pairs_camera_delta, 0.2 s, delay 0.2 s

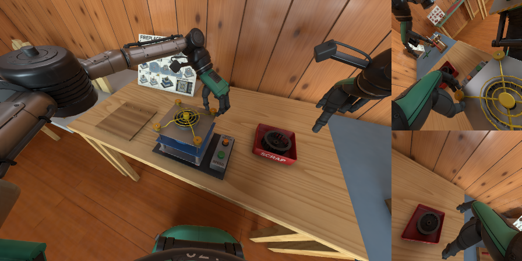R 350 -41 367, 1 66 75, 63 -59 51, 96, tips 15 -12 123, 23 106 124, 6 106 126, -10 40 66, -22 39 60. L 65 -78 488, 0 64 77, -82 -44 37, 32, tips 16 -23 125, 24 -69 126, 7 -70 126, -10 -43 57, -22 -41 52. Base. Head 4 41. Camera 481, -1 -66 -75

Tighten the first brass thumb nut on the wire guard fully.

R: position x=-1 y=+0 z=-1 rotation rx=+0.0 ry=+0.1 rz=+0.0 thumb thumb_x=+0 thumb_y=+0 thumb_z=+0 index index_x=+0 index_y=+0 index_z=+0 middle middle_x=+0 middle_y=+1 middle_z=+0 ring ring_x=+0 ring_y=+0 ring_z=+0 little little_x=+0 little_y=+0 little_z=+0 | L: position x=-1 y=+0 z=-2 rotation rx=-0.4 ry=-29.0 rz=-35.0 grip=+1 thumb thumb_x=-1 thumb_y=+0 thumb_z=+0 index index_x=+0 index_y=-2 index_z=+0 middle middle_x=+0 middle_y=-1 middle_z=+0 ring ring_x=+0 ring_y=+2 ring_z=+8 little little_x=+1 little_y=+1 little_z=+6 | base forward=+0 left=+0 turn_left=+0.0
